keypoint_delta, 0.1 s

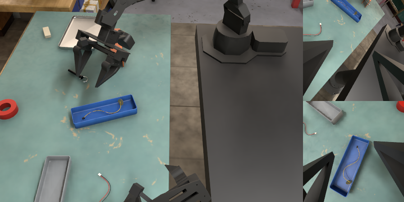R -161 549 581, -39 76 -52, -80 0 60, 66. L 4 517 271, -15 53 83, 84 -38 40, 66. Camera 678, 0 74 67, 100 0 0

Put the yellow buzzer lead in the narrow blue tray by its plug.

done
